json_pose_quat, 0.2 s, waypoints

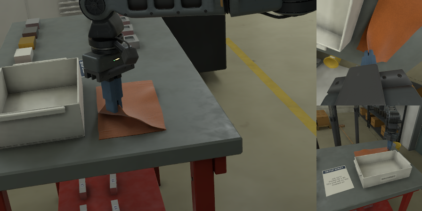R 842 -501 922, 0 -1 -100, -99 14 -1, 2. Camera 1514 144 1345, -71 -56 -42, -58 81 -8
{"arm": {"position": [0.842, -0.501, 0.922], "rotation": [0.002, 0.657, -0.754, 0.006], "gripper": 0.002}}

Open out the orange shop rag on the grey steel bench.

{"arm": {"position": [0.828, -0.496, 0.948], "rotation": [0.003, 0.590, -0.808, 0.004], "gripper": 0.001}}
